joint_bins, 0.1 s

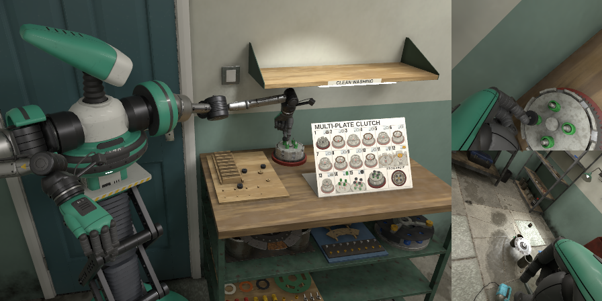R joints 112 71 -98 124 69 -63 48, 485 -202 278, 13 2 -99, 97 21 13, 5, tips 15 32 125, 16 61 126, 7 43 74, -10 40 66, -21 39 59. L joints -24 70 55 50 34 -97 86, 128 835 125, 16 -12 -98, 80 -56 20, 27, tips 15 -18 125, 15 -75 125, 7 -44 74, -10 -40 66, -21 -39 60. Torso joints 314. Base. Camera 1076 -389 801, -67 59 -44, 66 75 0

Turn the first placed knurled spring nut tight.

128 128 128 128 128 128 128 13 128 128 128 128 128 128 128 128 128 128 128 128 128 128 128 127 123 130 134 126 127 129 71 128 128 128 128 128 128 128 128 128 128 128 128 128 128 128 128 128 128 128
